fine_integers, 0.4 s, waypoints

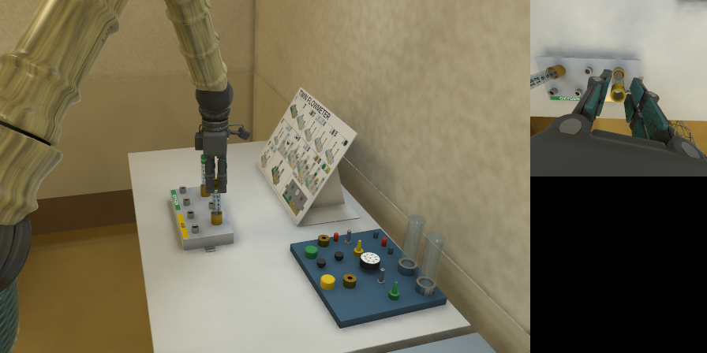R 710 -40 156, 0 0 -100, -76 -65 0, 33. Base. Camera -102 -822 743, 71 54 -45, 62 -78 3
71010,-4049,15572,28508,-13163,41,3295,0,0,0

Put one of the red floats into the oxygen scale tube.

71204,-4431,19802,28549,-13111,65,1995,3,0,0
